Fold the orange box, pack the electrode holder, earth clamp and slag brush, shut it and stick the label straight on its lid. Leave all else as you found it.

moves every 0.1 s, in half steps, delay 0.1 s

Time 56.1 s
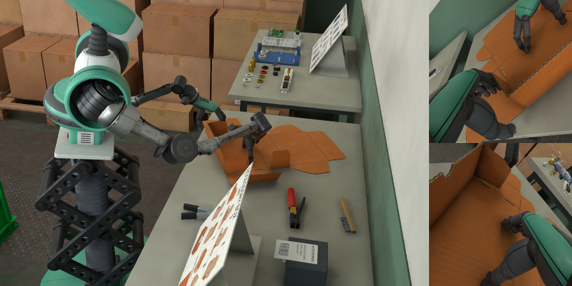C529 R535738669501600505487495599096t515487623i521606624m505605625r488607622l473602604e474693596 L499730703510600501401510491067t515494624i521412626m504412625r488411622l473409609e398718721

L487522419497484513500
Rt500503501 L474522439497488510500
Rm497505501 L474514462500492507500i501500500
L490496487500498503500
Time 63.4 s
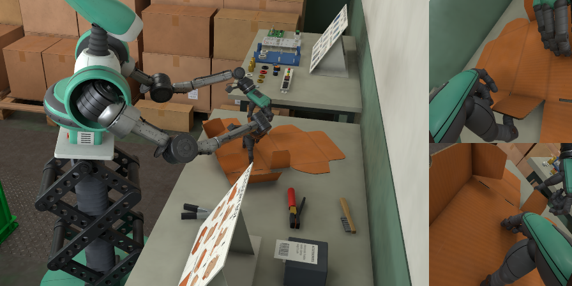C529 R535738669501600505487495599096t515485622i521606624m504607625r488607622l472603603e474693596 L551729721513599499420511559029t524483606i516422607m506457574r490460566l479461560e446696726

L496494535495500494500t497503499
L496526545492500491500t496503499
L495560542492502491500t494502499
Rt496508501 L498572529495502494500t494501500
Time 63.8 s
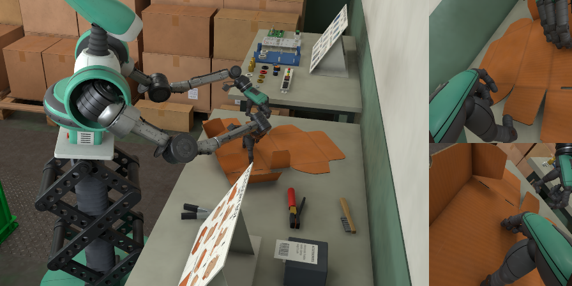C529 R535738669501600505487495599096t515485622i521606624m504607625r488607622l472603603e474693596 L549733729519598494422518559031t520485607i516422607m506457574r490460566l479461560e443698728

L501560511498500496500t496500500
Rm500485503 L506536492
L510514480
Rt495507501m500484503 L511500473
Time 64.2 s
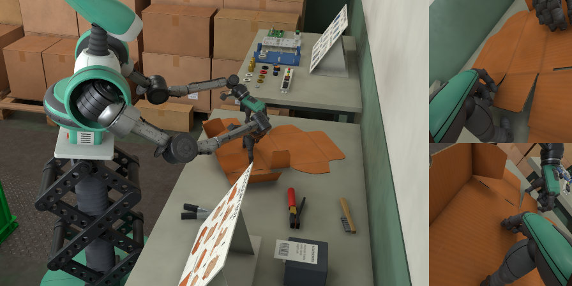C529 R535738669501600505487496599096t515486622i521606624m504608625r488607622l472603603e474693596 L549740728521598493422521559031t516485607i516422607m506457574r490460566l479461560e442699727

L511492473
L511478479
Rm500483502 L511464479
L515454471
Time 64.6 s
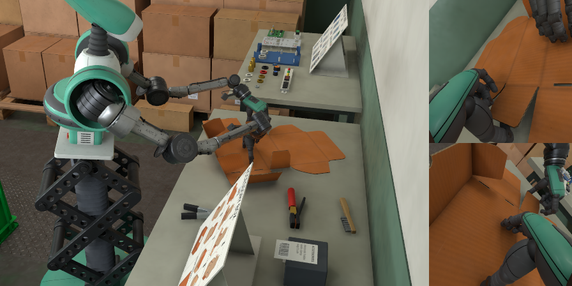C529 R535738669501600505487495599096t515485621i521606624m504607625r488607622l472603603e474693596 L550735723521598494422521559031t516485607i516422607m506457574r490460566l479461560e442700726

L516456459499498502500
L521462443502492507500
L525474431507486510500
L529492426509482512500t500499500
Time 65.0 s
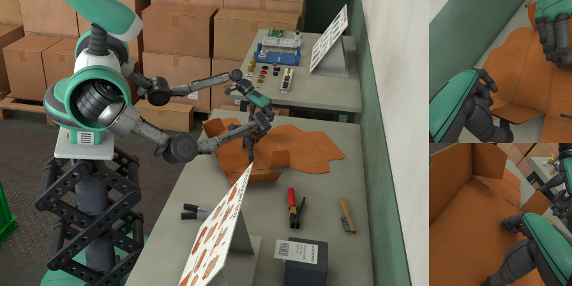C529 R535738669501600505487496599096t515485621i521606624m504607625r488607622l472603603e474693596 L553726712518598497418517555031t516485607i516422607m506457574r490460566l479461560e445699722

Rm501483503 L527512425506480512500e521492476
L525532431504480508500e513494490
L521550443502480504500e504498498
L516568459500482500500e498504493
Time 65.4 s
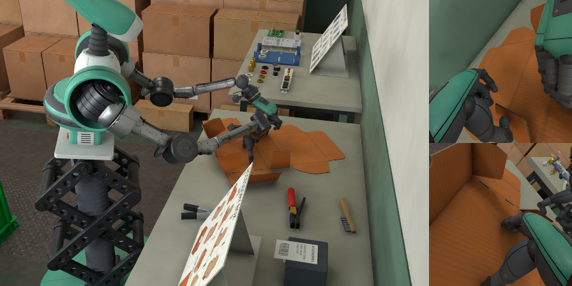C529 R535738669501600505487496599096t515485621i521606624m504607625r488607622l472603603e474693596 L557731698512599502410510543030t515484607i516422607m506457574r490460566l479461560e449698719

Rt495508501 L512568474498484499500e495504494
L509548489e496504495
L507506498e500500503
L507446500t500501500
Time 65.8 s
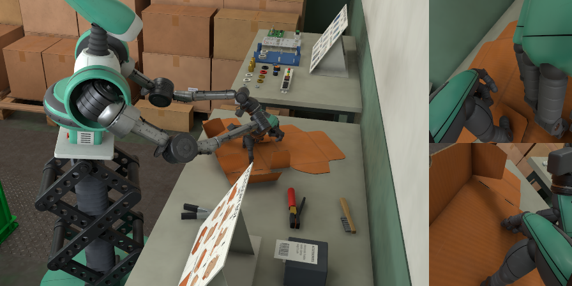C529 R535738669501600505488496599096t515485621i521606624m504607625r488607622l472603603e474693596 L557739695513599502408511537030t516484607i516422607m506457574r490460566l479461560e448698718

Rt495509502 L504394508
Rt494508501 L490374523500502500500
Rm500482503 L469400547500506503500
L447452578499510502500
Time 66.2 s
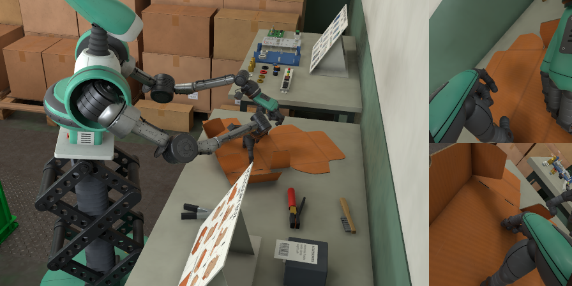C529 R535738669501600505488496599096t515485621i521606624m504607625r488607622l472603603e474693596 L554716699513599503408511538030t516485607i516422607m506457574r490460566l479461560e448695724

L429500602499514502500
L419526615499516502500
L418528616500516503500
Rm500481503 L416530615500516503500
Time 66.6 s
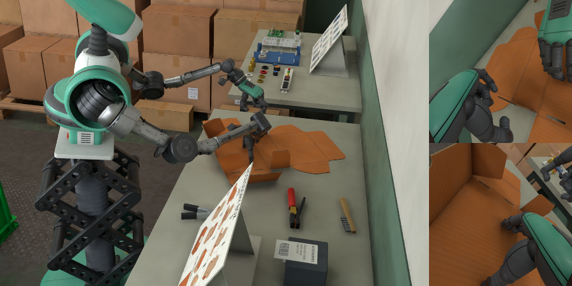C529 R535738669501600505488496599096t515485621i521606624m504607625r488607622l472603603e474693596 L538717720514599501413511547031t516485607i516422607m506457574r490460566l479461560e433698739

L418528613500516503500
L418530613498516503500
L427538605499514502500
L442558582500512503500
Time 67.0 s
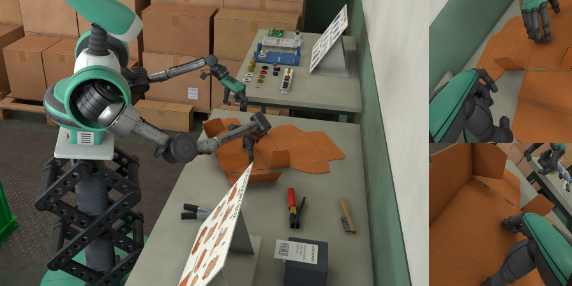C529 R535738669501600505487496599096t515485621i521606624m504607625r488607622l472603603e474693596 L520723742514599500418512556031t516485607i516422607m506457574r490460566l479461560e416697750

L464576553500508503500
L486586522
Rm500480503 L500582503
Rt495508501 L506560492
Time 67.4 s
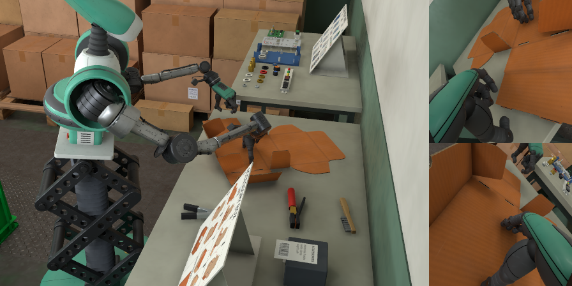C529 R535738669501600505487495599096t515485621i521606624m504607625r488607622l472603603e474693596 L515738748513599499420511559031t516485607i516422607m506457574r490460566l479461560e411700749

L509532492
L508514486
Rm501480503 L509508482
L510504480
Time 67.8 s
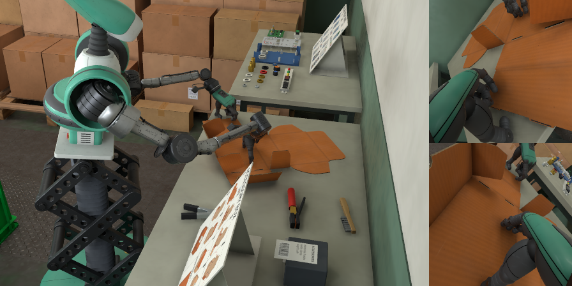C529 R535738669501600505487495599096t515485621i521606624m504607625r488607622l472603603e474693596 L516742745513599499420511559031t516485607i516422607m506457574r490460566l479461560e411701747

L511504483
Rt496508501 L509504489
hold
Lt502498499
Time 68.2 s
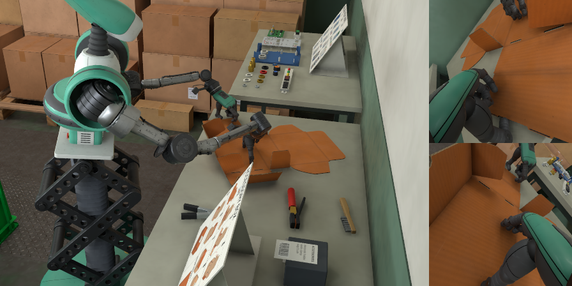C529 R535738669501600505487495599096t515485621i521606624m504606625r488607622l472603603e474693596 L516742744513599500420511559032t514486607i516422607m506457574r490460566l479461560e411702747

hold
Lt503498499
Rt496508502 Lt504497499
hold
Rt497508502
Rt497509502
hold
Lt504497498
Rm500482503
R499542489 L508504493
R499530489 L508498493t504497498
R499522489 L509496492
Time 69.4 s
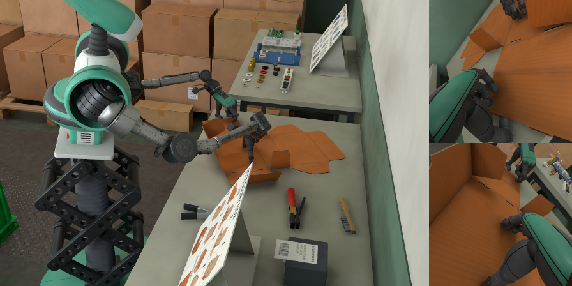C529 R535738669501600505487495599096t514485621i521606624m504606626r488607622l472603603e474693596 L516742744513599500420510559031t515485607i516422607m506457574r490460566l479461560e411701747

R495522486495504504500m501483502 L513496493500502500500t504497498
R491524485495506504500t500505501m501487501 L515498494500506500500
R487524485493508502500t502504501m501489501 L515498494500506500500t502499499
R485524486492508504500t504504501m502491501 L515500494500506500500t500500499
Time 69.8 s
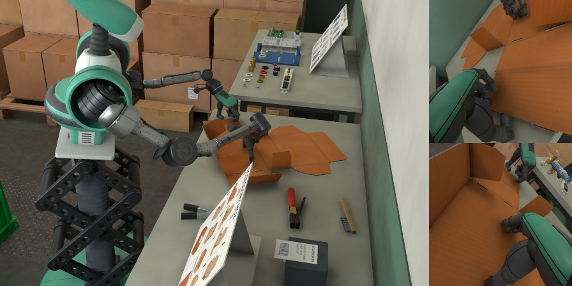C529 R535738668501600505490495599096t510490622i521606624m503600627r488607622l472603603e472695593 L518741743513599499422510562028t519482606i516422607m506457574r490460566l479461560e414701747

R485524486494508505500t505503501m502493501 L515502494500508500500t499501500
R488528486495508504500m502495501 L512502494
R493538490495504504500t506502501m502497501 L508508499500504500500t498503501
R495548491t507501501m502498501 L503510500t498502501
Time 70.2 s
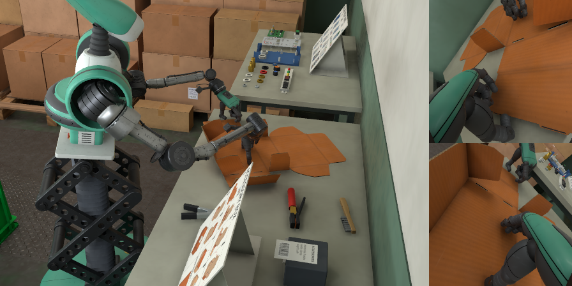C529 R533738667502600505495495600096t509492622i521606624m504600626r488607622l472603603e471697591 L520741742513599499425511565028t518482606i516422607m506457574r490460566l479461560e417701746

Rt508501501m501499501
R495548491t508502501m501501501
Rt509502501m501502501
Rt510501501m501504501
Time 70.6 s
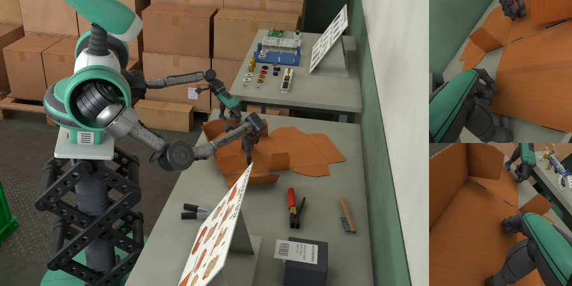C529 R534738667503600504495496600096t510491622i521606624m505599626r488607622l472603603e471697591 L520742742513599499425511565030t516484607i516422607m506457574r490460566l479461560e417701746

Rt510501501m500505501
Rt511501501m500506501
Rt512501501m500508501 L506506502t499501500
Rm500509501 L508508503
Rt513500500m500510500
Rt514500500m499511500 L506508502
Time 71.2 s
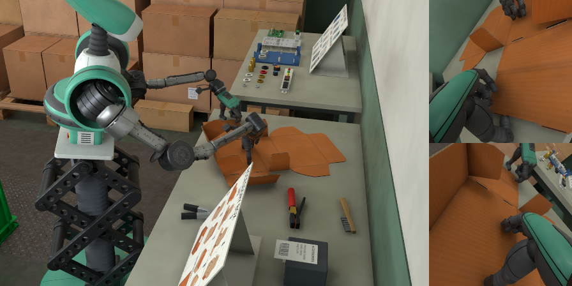C529 R534738667503600504495496600096t511492623i521606624m505600626r488607622l472603603e471696591 L520742742513599499425511565030t516484607i516422607m506457574r490460566l479461560e417701746

Rm499512500
Rt515499500m499513499
Rt516499500m498514499
Rt517499501
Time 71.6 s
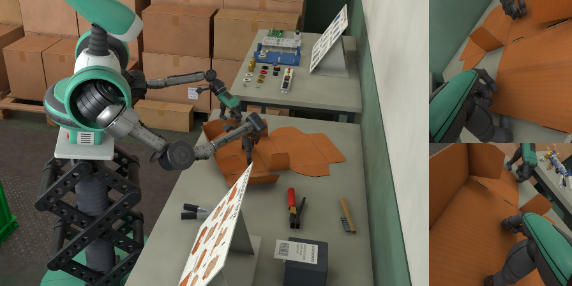C529 R534738667503600503494497600096t512492622i521606624m504609625r488607622l472603603e472696592 L520742742513599499425510565030t516484607i516422607m506457574r490460566l479461560e417701746

Rt518500500
Rm499503500
Rt518501500m500501500 L495502506499496502500
Rt516502500m500498501 L481494515499490502500
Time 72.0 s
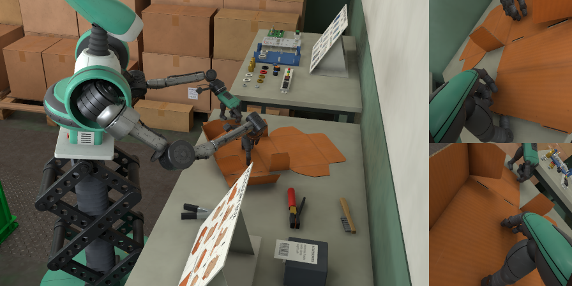C529 R534738667502600502494498600096t517490622i521606624m503614624r488607622l472603603e472696592 L520742743512599499424510565030t515484607i516422607m506457574r490460566l479461560e416701746

Rm500496501 L478496516498490499500
Rt511503501m500495502 L491506505
Rt510503501m500494502 L502514491
Rt509504501m500493502 L509510485
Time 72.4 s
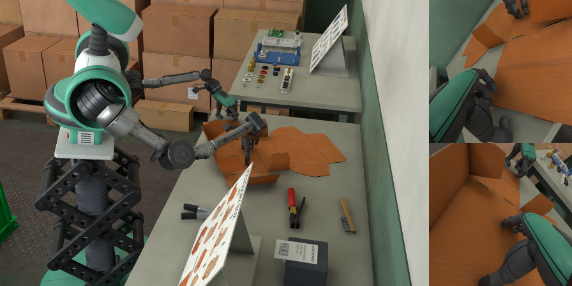C529 R533738667502600503494497600096t519488622i521606624m503612624r488607622l472603603e472696592 L517742744513599499422511561031t515485607i516422607m506457574r490460566l479461560e412701747

Rt509504500m500492502 L509508479t501500500
Rt508504500m501492502 L510508477
Rt509504500m501491502 L507508480
Rt507504501m501489503 Lt502500500
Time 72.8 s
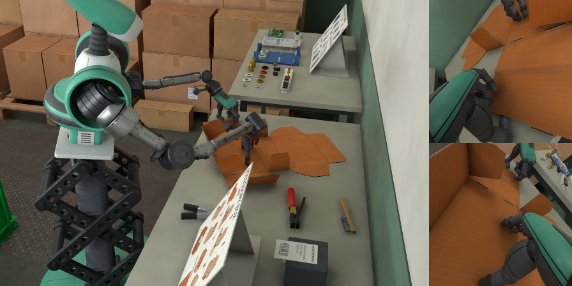C529 R533738667502600503494497600096t519487622i521606624m503612624r488607622l472603603e471696592 L517742741513599499422511561031t514485607i516422607m506457574r490460566l479461560e412702746

Rm501488503 L506508492499500502500t503499500
Rm501487503 L505508494
Rm502487503
Rm502486503 Lt504498499
L505508491
R495548486m502485504 L507506488
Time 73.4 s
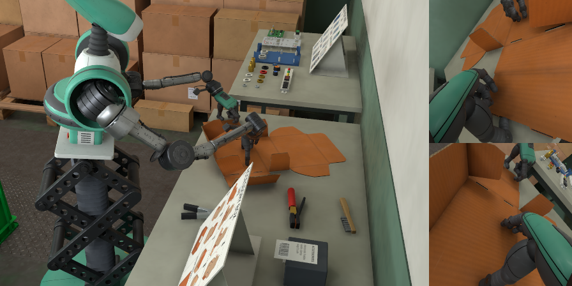C529 R533738668502600503495497600096t518486622i521606624m503611624r488607622l472603603e471697592 L517742741513599500422510561031t514485607i516422607m506457574r490460566l479461560e413702746

Rt507505501m502484504 L507502485t505498499
Rt506505501m502483504 L508494483
Rm502482503 L508486483
Rt504506501m501482503 L509478485t506497498
L510470480
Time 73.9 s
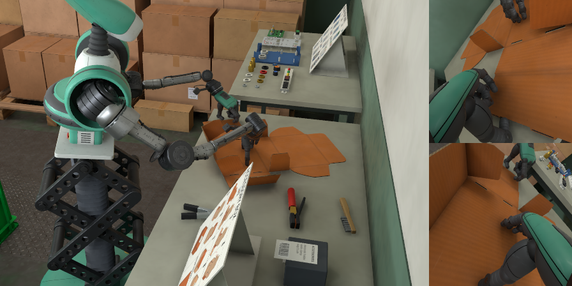C529 R534738667502600504495496600096t519486622i521606624m504610625r488607622l472603603e471697591 L517740740513599500422510561032t514486608i516422607m506457574r490460566l479461560e413701747

Rt503506501m501481503 L511460473
Rm501481503 L512456464t507496497
Rt502507501m501480503 L515458458
Rt502507501 L515472461t507496497
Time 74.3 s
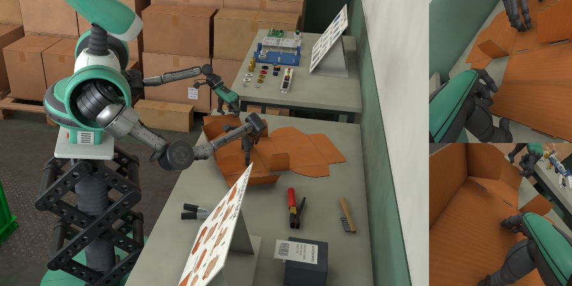C529 R533738667502600504495496600096t518484621i521606624m504609625r488607622l472603603e471697591 L518731737513599500422510561031t514485607i516422607m506457574r490460566l479461560e414700748

Rt502507501 L512492471
Rt501508502m502479503
hold
Rt501509502m502478503 Lt504500499
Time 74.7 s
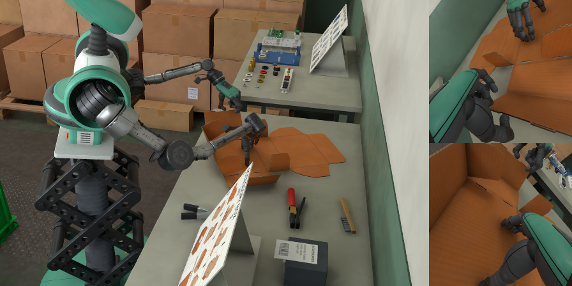C529 R533738667502600504495496600096t518484621i521606624m503609625r488607622l472603603e471697591 L519726734513599500422510561028t518482606i516422607m506457574r490460566l479461560e415699748

Lt503501499
Rm502478503 L506512495
Rt500509502m502477503 L504500508495500496500t503502500
L499506527493500492500t502502500
Rt499510502m502476503 L493542552493498490500t499503500
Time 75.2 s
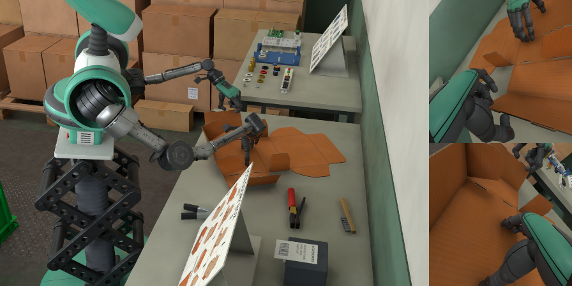C529 R533738667502600504496496600096t518484621i521606624m504609625r488607622l472603603e471697591 L519726735514599497422513562028t520482606i516422607m506457574r490460566l479461560e414699748

L489578557492500491500t496502500
R496550489 L495584536493500492500t496501500
Rt498509502m502478503 L503564510
L507534490
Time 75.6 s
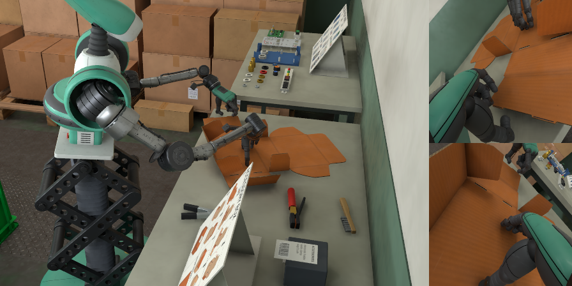C529 R533738667502600505496495600096t518485621i521606624m504603625r488607622l472603603e471697591 L517739743521598493423521561030t516484607i516422607m506457574r490460566l479461560e409703746

Rm502482503 L509512482t500501500
Rt497509502m502483503 L511498476
L512486474
Rt496509502m502485503 L511472476
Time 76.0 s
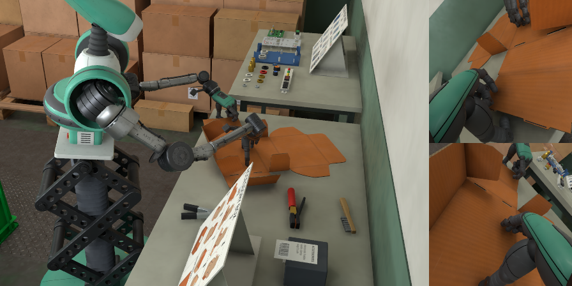C529 R533738667502600506496495600096t518484621i521606624m504602626r488607622l472603603e471697591 L517740739521598493423521560030t516484607i516422607m506457574r490460566l479461560e410704745

L510460477e506500499
Rm502486503 L513452470
Rt495510502m502487503 L517452458
Rt495509502m502488503 L520462445504500505500
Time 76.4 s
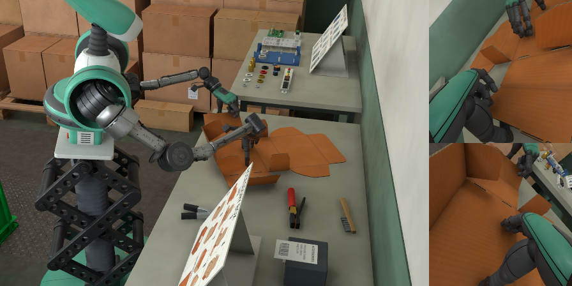C529 R533738667502600506496494600096t518484621i521606624m504602626r488607622l472603603e471697591 L519731733521598493423521560031t516485607i516422607m506457574r490460566l479461560e411703745

Rm502489503 L522474439505500509500
Rt494509501m502489502 L523488434507500510500
Rm502490502 L521502433505500509500
Rm502491502 L520518432504498508500t501498499
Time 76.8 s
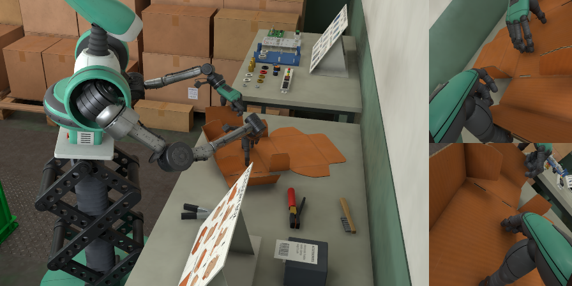C529 R533738667502600506496495600096t517485621i521606624m504603626r488607622l472603603e471697591 L521725722516599498422514561033t513487608i516422607m506457574r490459566l479461559e418703743

Rt494509502m502491503 L520524437501498506500t505495498
Rt493509502m503492503 L519520456t509492497
Rm503493503 L512506491t512489496
Rt493510502m503494503 L502488540491498498500t514486494
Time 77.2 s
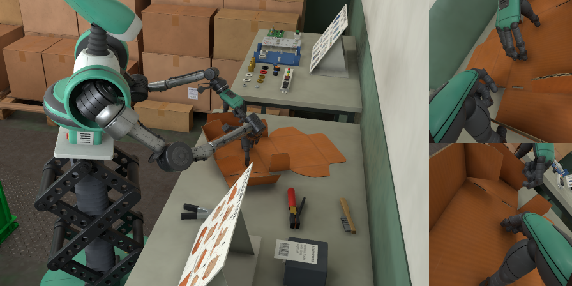C529 R533738667502600506497494600096t517484621i521606624m503602626r488607622l472603603e471697591 L522728714513599502422509562039t504493610i516422607m506457574r490458569l479461560e420703741

Rm503495503 L494464574491498495500t515485492
Rm503495502 L493438578489496494500t514487491r500503498
Rt492508501m503495502 L507426550494500495500r500503498
Rm503496502 L539434505503508500500r500503498
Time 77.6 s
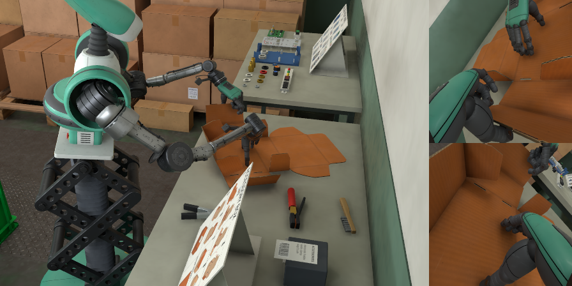C529 R533738667502600505497495600096t517486622i521606624m504604626r488607622l472603603e471697591 L520718725516599497423514562025t520479605i516422607m506457574r490459566l479461560e418699747

L568452464512516504500t502501497
Rt491507500m503496502 L587480433515522507500t498505500r500500501
L580494435514520505500t494508503r500499501
Rm503497502 L548502461509512502500t493508504
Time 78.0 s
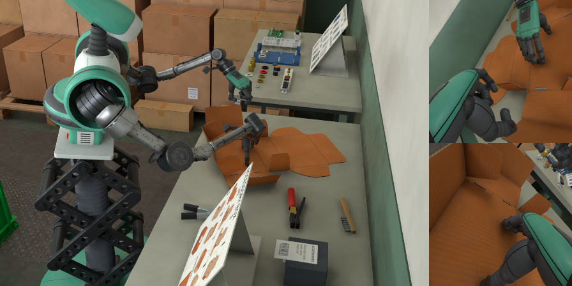C529 R533738667502600505497495600096t517486622i521606624m504604626r488607622l472603603e471697591 L533709717514599503431508572023t522477604i516422607m506457574r490461565l479461560e437693741

Lr500499501
Rt490507500m502497502 L505508504500500500500t498503501
hold
Rt490507501m503498502
